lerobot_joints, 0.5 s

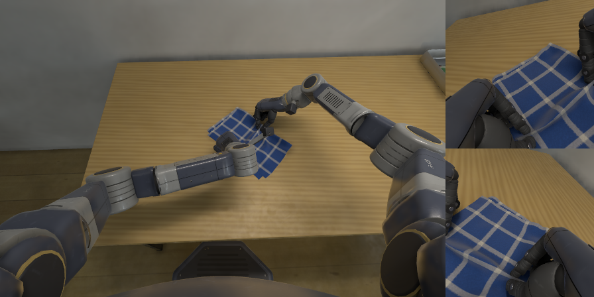R joints 29 61 -88 38 114 -58 -59, 572 -137 815, -25 18 -95, 56 83 1, 0, tips 17 35 125, 18 49 125, 7 44 70, -10 40 62, -21 39 56. L joints 4 37 -82 78 -4 -84 119, 474 -46 814, 18 -25 -95, -81 -59 0, 2, tips 17 -27 124, 18 -43 123, 6 -44 71, -10 -40 63, -21 -40 57. Torso joints 635. Base. Head 0 60. Camera 98 -1 1479, 50 0 -87, 0 -100 0
{"right_j1.pos": 28.9, "right_j2.pos": 60.9, "right_j3.pos": -87.6, "right_j4.pos": 37.8, "right_j5.pos": 114.2, "right_j6.pos": -58.3, "right_j7.pos": -58.6, "right_grip.pos": 0, "right_thumb_x.pos": 16.9, "right_thumb_y.pos": 34.5, "right_thumb_z.pos": 125.0, "right_index_x.pos": 17.9, "right_index_y.pos": 49.5, "right_index_z.pos": 125.2, "right_middle_x.pos": 6.6, "right_middle_y.pos": 43.8, "right_middle_z.pos": 70.4, "right_ring_x.pos": -9.9, "right_ring_y.pos": 40.0, "right_ring_z.pos": 62.3, "right_little_x.pos": -21.3, "right_little_y.pos": 39.5, "right_little_z.pos": 56.2, "left_j1.pos": 3.8, "left_j2.pos": 37.3, "left_j3.pos": -81.9, "left_j4.pos": 78.1, "left_j5.pos": -3.8, "left_j6.pos": -84.1, "left_j7.pos": 118.8, "left_grip.pos": 2, "left_thumb_x.pos": 17.2, "left_thumb_y.pos": -26.7, "left_thumb_z.pos": 123.6, "left_index_x.pos": 18.1, "left_index_y.pos": -42.7, "left_index_z.pos": 122.6, "left_middle_x.pos": 6.4, "left_middle_y.pos": -43.6, "left_middle_z.pos": 71.0, "left_ring_x.pos": -9.7, "left_ring_y.pos": -40.0, "left_ring_z.pos": 63.1, "left_little_x.pos": -20.9, "left_little_y.pos": -39.5, "left_little_z.pos": 56.7, "t1.pos": 635.2, "forward.pos": 0.0, "left.pos": 0.0, "turn_left.pos": 0.0, "pan.pos": 0.0, "tilt.pos": 60.2}

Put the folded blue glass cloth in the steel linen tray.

{"right_j1.pos": 31.7, "right_j2.pos": 62.2, "right_j3.pos": -88.2, "right_j4.pos": 43.1, "right_j5.pos": 113.2, "right_j6.pos": -58.3, "right_j7.pos": -55.4, "right_grip.pos": 0, "right_thumb_x.pos": 16.2, "right_thumb_y.pos": 50.3, "right_thumb_z.pos": 119.9, "right_index_x.pos": 19.1, "right_index_y.pos": 37.1, "right_index_z.pos": 119.7, "right_middle_x.pos": 6.6, "right_middle_y.pos": 43.9, "right_middle_z.pos": 65.3, "right_ring_x.pos": -9.8, "right_ring_y.pos": 40.6, "right_ring_z.pos": 58.0, "right_little_x.pos": -20.8, "right_little_y.pos": 40.4, "right_little_z.pos": 52.1, "left_j1.pos": 3.9, "left_j2.pos": 39.2, "left_j3.pos": -82.4, "left_j4.pos": 81.4, "left_j5.pos": -2.5, "left_j6.pos": -87.9, "left_j7.pos": 118.4, "left_grip.pos": 0, "left_thumb_x.pos": 16.7, "left_thumb_y.pos": -45.1, "left_thumb_z.pos": 119.0, "left_index_x.pos": 20.4, "left_index_y.pos": -29.9, "left_index_z.pos": 116.8, "left_middle_x.pos": 6.5, "left_middle_y.pos": -43.7, "left_middle_z.pos": 65.1, "left_ring_x.pos": -9.7, "left_ring_y.pos": -40.7, "left_ring_z.pos": 57.9, "left_little_x.pos": -20.9, "left_little_y.pos": -40.2, "left_little_z.pos": 53.2, "t1.pos": 634.7, "forward.pos": 0.2, "left.pos": -0.2, "turn_left.pos": 0.0, "pan.pos": -0.1, "tilt.pos": 60.2}
